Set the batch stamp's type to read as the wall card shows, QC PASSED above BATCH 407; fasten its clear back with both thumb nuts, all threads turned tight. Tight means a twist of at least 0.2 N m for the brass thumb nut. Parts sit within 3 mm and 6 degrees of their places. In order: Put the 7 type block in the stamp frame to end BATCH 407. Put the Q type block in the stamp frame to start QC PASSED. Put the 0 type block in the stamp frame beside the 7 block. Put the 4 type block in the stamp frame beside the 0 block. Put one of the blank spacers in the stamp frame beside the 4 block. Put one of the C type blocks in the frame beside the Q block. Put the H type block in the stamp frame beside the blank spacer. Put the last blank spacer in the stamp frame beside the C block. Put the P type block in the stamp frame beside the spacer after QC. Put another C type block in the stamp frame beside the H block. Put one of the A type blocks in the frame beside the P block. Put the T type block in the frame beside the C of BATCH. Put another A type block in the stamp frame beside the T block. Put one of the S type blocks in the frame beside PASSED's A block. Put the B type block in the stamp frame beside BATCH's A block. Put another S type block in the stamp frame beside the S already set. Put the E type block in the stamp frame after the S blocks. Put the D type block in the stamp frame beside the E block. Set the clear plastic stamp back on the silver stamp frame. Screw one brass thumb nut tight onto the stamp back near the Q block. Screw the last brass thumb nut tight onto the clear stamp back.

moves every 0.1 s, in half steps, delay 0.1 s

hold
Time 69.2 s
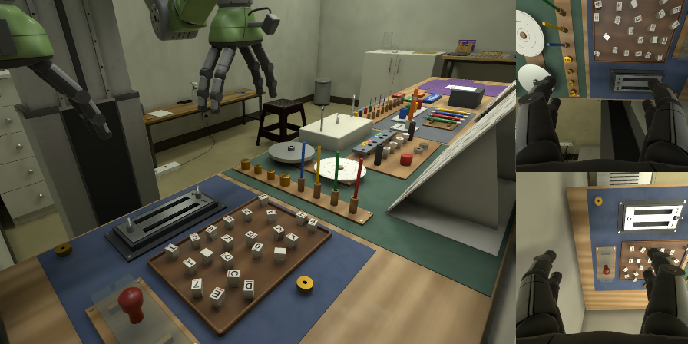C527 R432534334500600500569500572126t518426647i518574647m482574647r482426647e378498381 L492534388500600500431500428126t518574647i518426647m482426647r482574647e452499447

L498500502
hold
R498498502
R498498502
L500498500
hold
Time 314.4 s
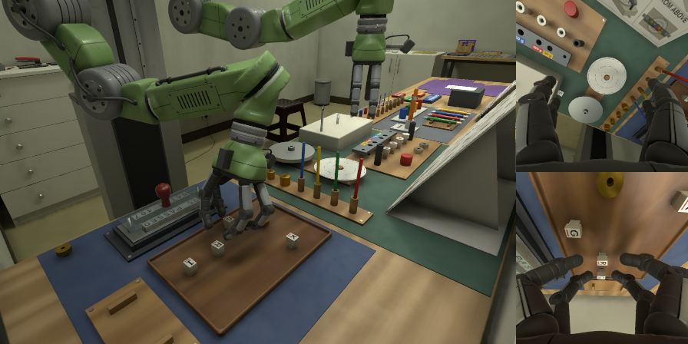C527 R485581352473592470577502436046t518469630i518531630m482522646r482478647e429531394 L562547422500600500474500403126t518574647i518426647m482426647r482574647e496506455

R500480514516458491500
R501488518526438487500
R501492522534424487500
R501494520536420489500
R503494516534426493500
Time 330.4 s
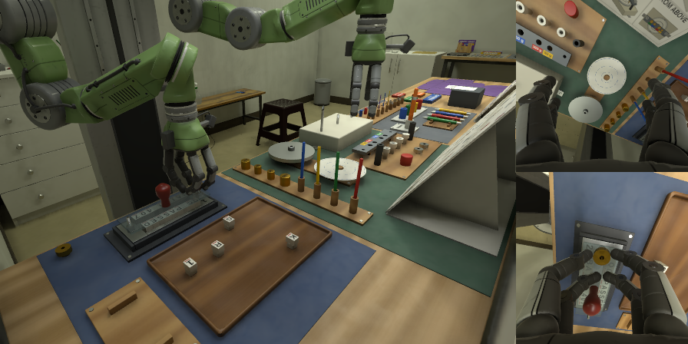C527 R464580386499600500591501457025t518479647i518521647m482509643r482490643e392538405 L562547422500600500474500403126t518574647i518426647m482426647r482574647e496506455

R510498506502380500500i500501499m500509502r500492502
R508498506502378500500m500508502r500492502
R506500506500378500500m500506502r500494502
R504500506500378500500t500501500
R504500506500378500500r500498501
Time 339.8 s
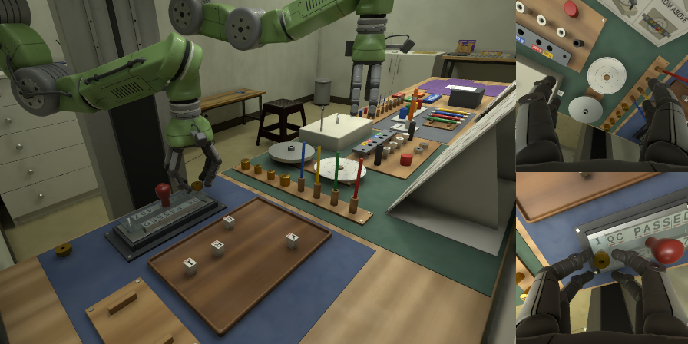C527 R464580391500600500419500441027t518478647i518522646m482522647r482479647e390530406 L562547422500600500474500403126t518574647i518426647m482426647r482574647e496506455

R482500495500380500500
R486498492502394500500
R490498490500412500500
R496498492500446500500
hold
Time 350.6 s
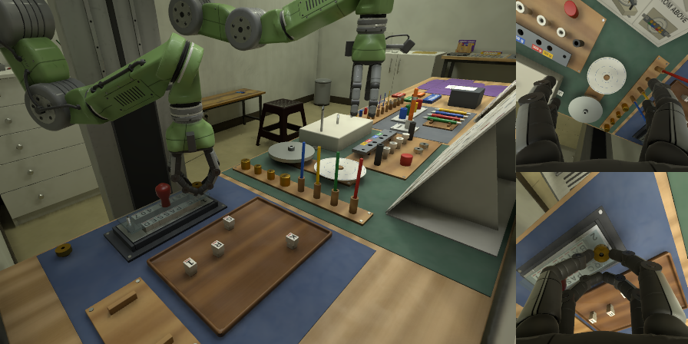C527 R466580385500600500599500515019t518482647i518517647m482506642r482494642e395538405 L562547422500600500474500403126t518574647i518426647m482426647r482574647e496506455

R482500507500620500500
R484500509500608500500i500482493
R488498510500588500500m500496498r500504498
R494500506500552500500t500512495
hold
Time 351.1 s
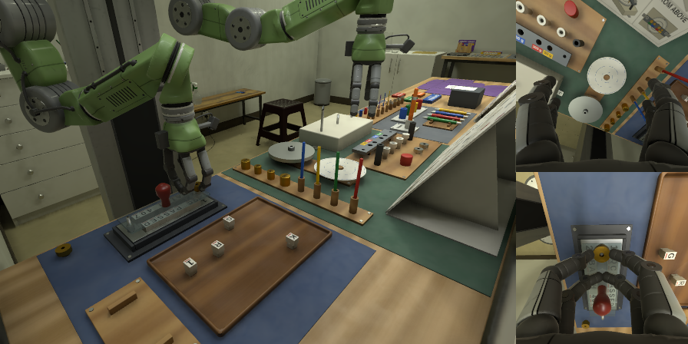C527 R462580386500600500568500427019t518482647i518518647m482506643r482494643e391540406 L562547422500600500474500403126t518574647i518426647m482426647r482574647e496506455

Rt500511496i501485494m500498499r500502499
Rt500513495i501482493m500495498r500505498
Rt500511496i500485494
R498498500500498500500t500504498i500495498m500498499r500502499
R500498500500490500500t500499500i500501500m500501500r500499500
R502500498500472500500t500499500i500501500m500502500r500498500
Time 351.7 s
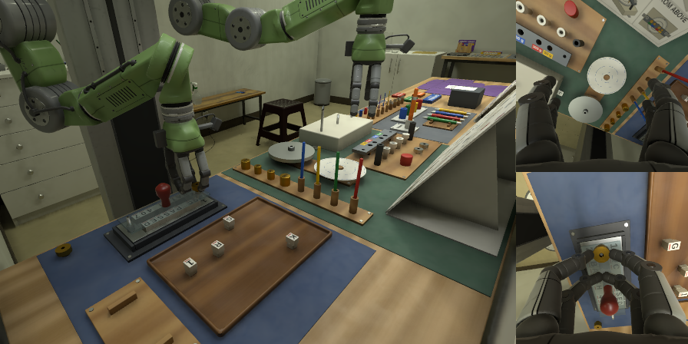C527 R462580386500600500562500422020t518482647i518518647m482507643r482494643e391540406 L562547422500600500474500403126t518574647i518426647m482426647r482574647e496506455

R506500498500450500500t500498500i500502500m500502500r500498500
R510498500500420500500t500498500i500502500m500503500r500497500
R514498502500396498500t500497500i500503500m500503500r500496500
R512498506500384498500t500499500m500506502r500493502
R510498508500382500500m500508503r500491503
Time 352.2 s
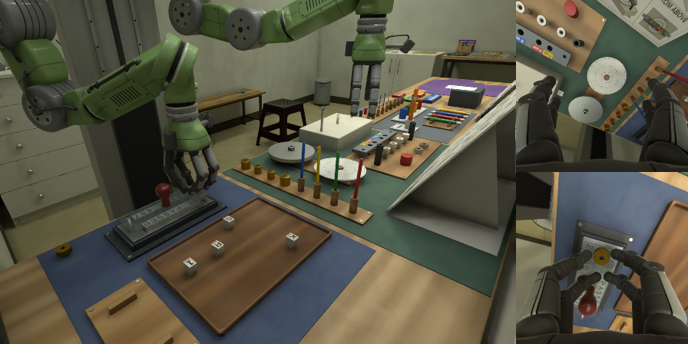C527 R465580386500600500594500465026t518478647i518521647m482510643r482490643e393539405 L562547422500600500474500403126t518574647i518426647m482426647r482574647e496506455

R508498506500382500500m500508503r500492503
R506500504500382500500m500506502r500494502
R504498504500382500500m500504501r500496501
R504498506500384500500i500499500
R502498508500384500500m500502500
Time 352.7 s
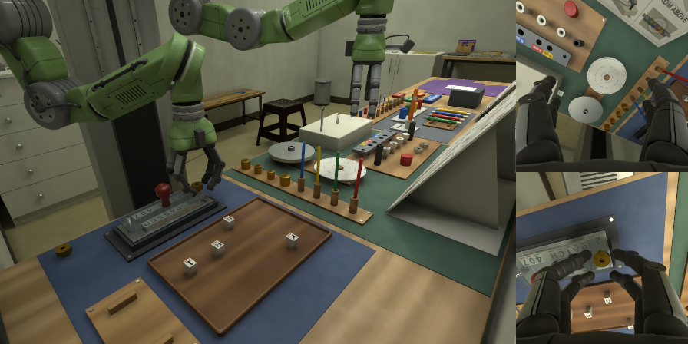C527 R467580388500600500577500564028t518478647i518522647m482520646r482480646e395538405 L562547422500600500474500403126t518574647i518426647m482426647r482574647e496506455

R502498508500382498500
R500498508500382498500
R498498508500382500500
R496498508500382500500
R494498508500382500500
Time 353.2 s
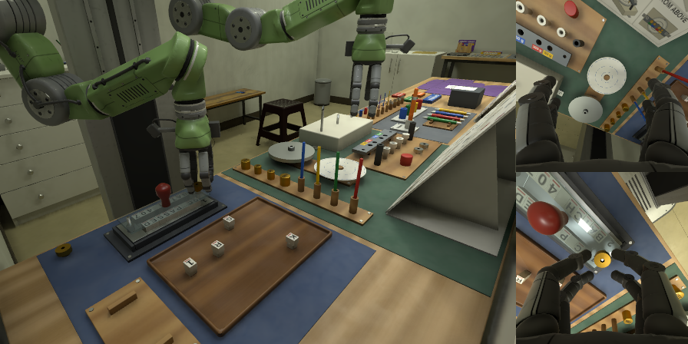C527 R468580389500600500484500599027t518478647i518521647m482522646r482479646e395536405 L562547422500600500474500403126t518574647i518426647m482426647r482574647e496506455

R494498508500382500500
R492498508500382500500
R492498508500382500500
R490500508500382498500
R488498510500384498500
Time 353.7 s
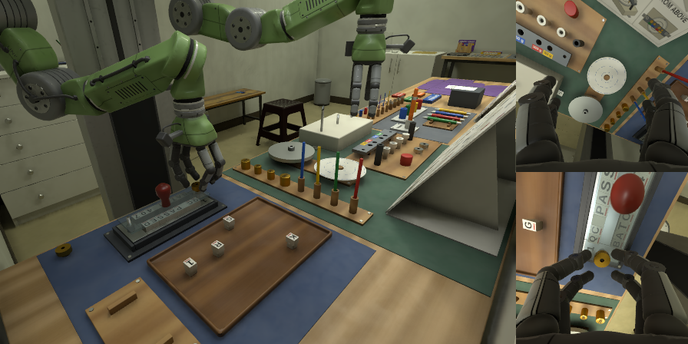C527 R467580391500600500411499545027t518478647i518521647m482522646r482479646e393533405 L562547422500600500474500403126t518574647i518426647m482426647r482574647e496506455

R484498509500386500500
R484498505500396500500
R486500502500414500500
R490500500500448500500
hold
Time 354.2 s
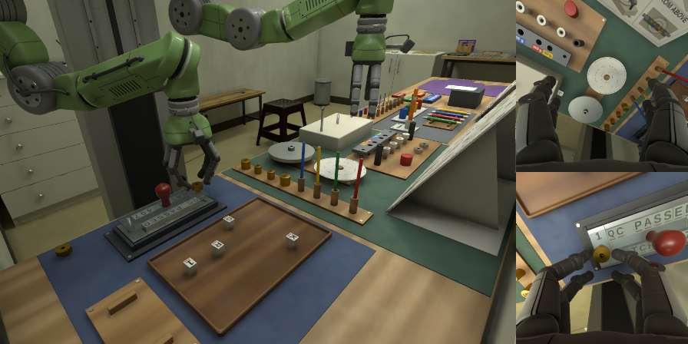C527 R463580393500600500416500446027t518478647i518521647m482522646r482479646e389530406 L562547422500600500474500403126t518574647i518426647m482426647r482574647e496506455

hold
hold
Rt500506499i500494499m500495500r500505500
R496498502500502500500m500490500
R496498502500504500500t500505500i500494500m500496500r500505500
R498498502500508500500t500499500i500500499m500495500r500505500
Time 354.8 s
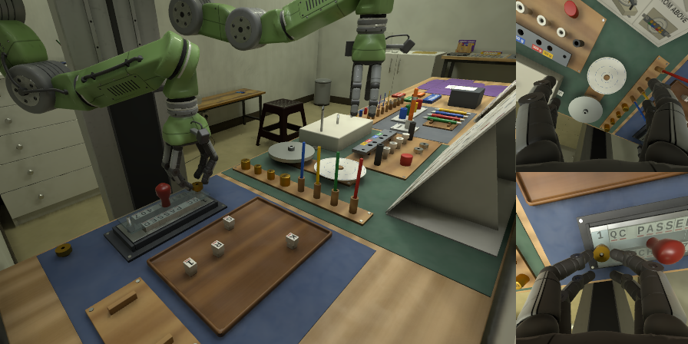C527 R463579393500600500421500439021t518481647i518519647m482517646r482482647e388529406 L562547422500600500474500403126t518574647i518426647m482426647r482574647e496506455

R500500502500518500500t500501499i500498499m500499500r500502500
R502500502500532500500t500513495i500482493m500484494r500515494
R508500504498560498500t500524489i500467484m500471484r500528484
R512498504498588498500t500531484i500459475m500464476r500535476
R512502504500602500500t500524487i500463478m500474482r500526483
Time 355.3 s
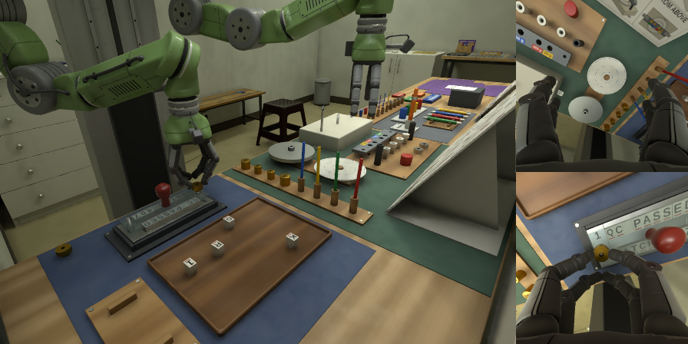C527 R464579393500600500408500460014t518486645i518516646m482505643r482494643e389530406 L562547422500600500474500403126t518574647i518426647m482426647r482574647e496506455

R514504502502606500500t501523488i500464478m500473482r500527483
R514504500502606500500t501524487i500463477m500472481r500528482
R514504496502604500500i500462476m500471480r500529481
R512504492502606498500
R512504490500606498500
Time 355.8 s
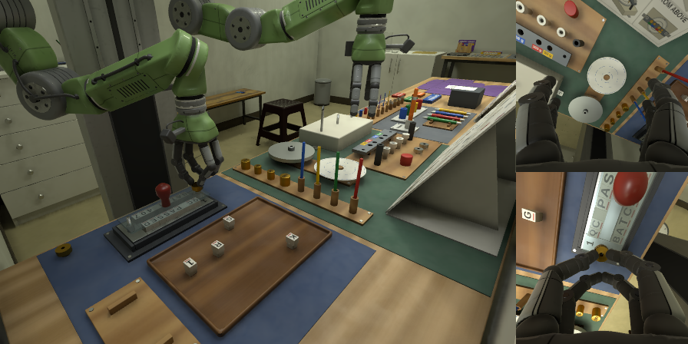C527 R468579393500600500413500549009t518488644i518514645m482504642r482495642e394533405 L562547422500600500474500403126t518574647i518426647m482426647r482574647e496506455

R510504488500606500500
R506504486500604500500
R505504484500604498500
R501504484500606498500
R499504482500606498500
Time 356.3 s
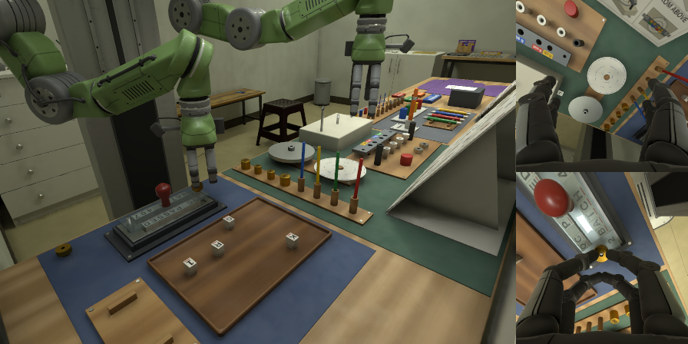C527 R470579390499600500487500599009t518488644i518513645m482504642r482495642e397535405 L562547422500600500474500403126t518574647i518426647m482426647r482574647e496506455

R495504484500606498500
R491504484500606498500
R488504486500606500500
R486506488500606500500
R484508489498600500500
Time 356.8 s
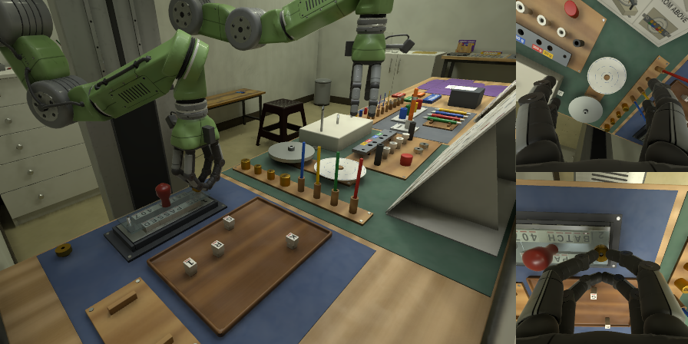C527 R469579386500600501572500569009t518488644i518513645m482504642r482495642e397537404 L562547422500600500474500403126t518574647i518426647m482426647r482574647e496506455

R486508494498578500500
R488510496498552500500
R490510496498538500500
R490510496498534500500
R490512498498536500500
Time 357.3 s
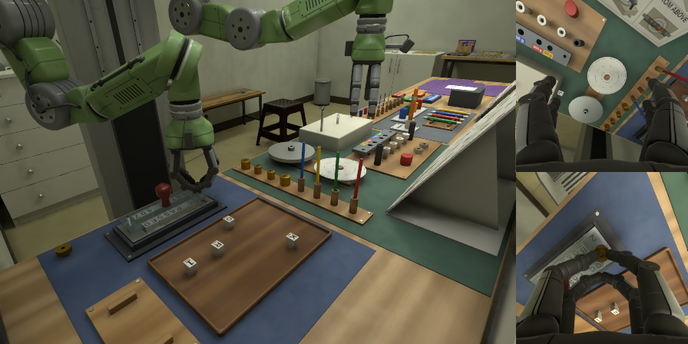C527 R467579385500600501599500515009t517488644i518513645m482504642r482495642e396538405 L562547422500600500474500403126t518574647i518426647m482426647r482574647e496506455

R490512498498536500500
R490512498498534502500
R490512498498534502500
R488512498498536502500
R488512500498536500500
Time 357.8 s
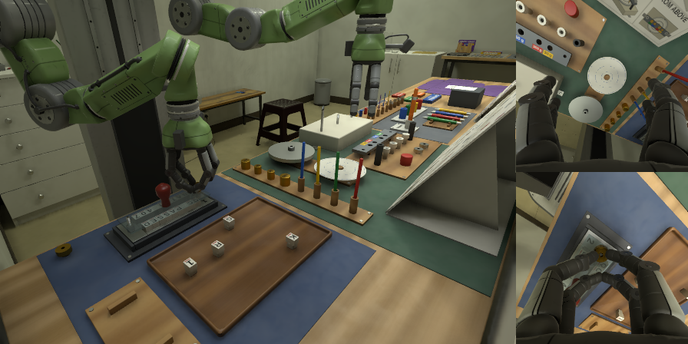C527 R466579385500600501599500488009t517488644i518513645m482504642r482495642e395539405 L562547422500600500474500403126t518574647i518426647m482426647r482574647e496506455

R488512500498536502500
R488512500498536502500
R488512500498536502500
R488512500498536502500
R488512502498536502500
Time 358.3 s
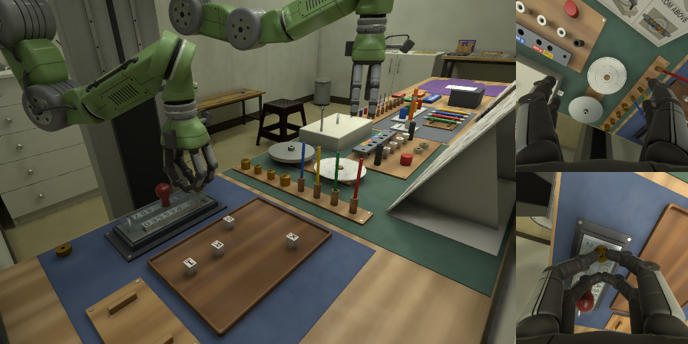C527 R464579386501600501590499457009t516488644i518513645m482504642r482495642e393539405 L562547422500600500474500403126t518574647i518426647m482426647r482574647e496506455

R488512502498536502500
R488512502500538502500
R488512502500538502500
R488512502498538504500
R488512502498534504500
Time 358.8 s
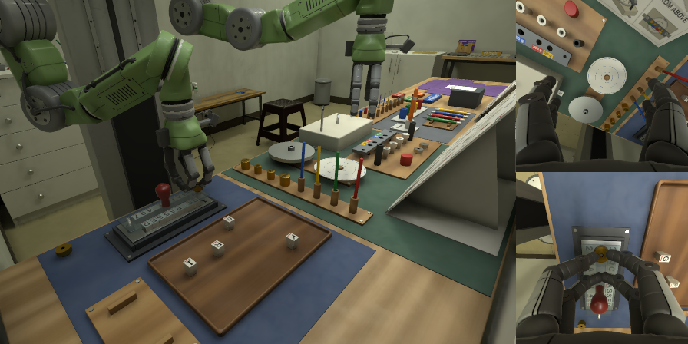C527 R463579386502600501576499435009t516488644i518513645m482504642r482495642e392540406 L562547422500600500474500403126t518574647i518426647m482426647r482574647e496506455

R488512500498524504500
hold
hold
R496500500500500500500
hold
